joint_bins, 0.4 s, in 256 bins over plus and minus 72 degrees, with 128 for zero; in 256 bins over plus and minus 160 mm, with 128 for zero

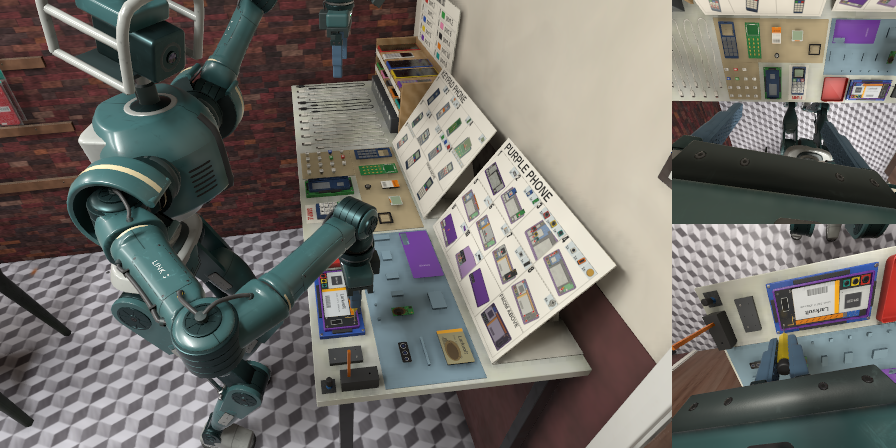R joints 84 47 -83 105 -93 94 42, 452 -201 99, 0 -1 -100, -27 96 -1, 13. L joints 155 45 -123 93 -47 106 -139, 381 263 401, 0 0 -100, 0 -100 0, 110. Torso joints 388. Base. Camera 488 -760 776, -9 75 -65, 99 11 -2

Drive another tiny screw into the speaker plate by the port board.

131 128 125 127 130 127 41 0 128 128 128 127 128 129 128 255 126 128 128 128
